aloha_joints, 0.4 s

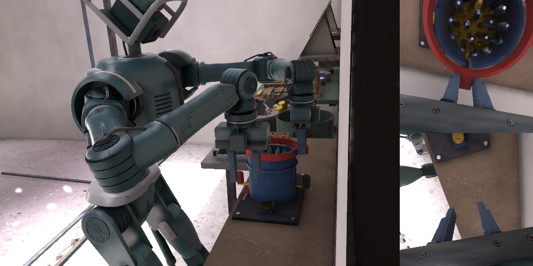R joints 79 59 -64 119 -88 106 -29, 393 -246 174, 1 1 -100, 100 -3 1, 40. L joints 91 11 -83 78 -91 97 -113, 494 5 152, 0 0 -100, 0 100 0, 22. Torso joints 406. Base. Camera 585 -1039 540, -33 90 -30, 94 32 -8
[1.580, 0.200, -1.457, 1.369, -1.587, 1.685, -1.973, 0.20, 1.373, 1.022, -1.125, 2.068, -1.535, 1.844, -0.512, 0.36, 0.406, 0.000, 0.000, 0.000]

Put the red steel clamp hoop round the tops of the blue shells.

[1.565, 0.201, -1.464, 1.368, -1.590, 1.677, -1.975, 0.00, 1.373, 1.023, -1.125, 2.070, -1.535, 1.844, -0.512, 0.36, 0.406, 0.000, 0.000, 0.000]
